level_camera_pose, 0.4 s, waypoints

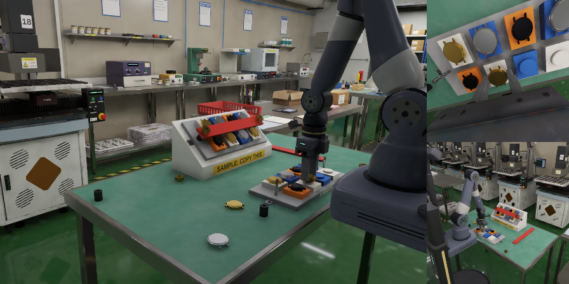R 295 348 923, 0 100 1, 68 -1 73, 40. Base. Camera 404, 1 27 96, 100 -3 0
R574587481500600501568499573040 B500500500

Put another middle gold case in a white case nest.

R574590481500600501568499573029
